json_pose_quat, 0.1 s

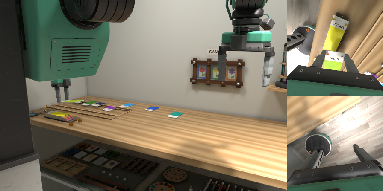R 362 -449 321, 0 0 -100, 0 -100 0, 110. L 281 540 109, -3 -11 -99, 87 48 -8, 57. Base. Camera -257 -757 424, 64 73 -22, 75 -66 -1
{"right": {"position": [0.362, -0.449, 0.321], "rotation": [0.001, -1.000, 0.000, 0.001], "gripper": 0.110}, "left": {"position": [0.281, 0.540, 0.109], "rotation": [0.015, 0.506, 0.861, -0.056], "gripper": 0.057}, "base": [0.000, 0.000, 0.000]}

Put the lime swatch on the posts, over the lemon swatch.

{"left": {"position": [0.248, 0.586, 0.111], "rotation": [0.017, 0.563, 0.824, -0.059], "gripper": 0.048}}
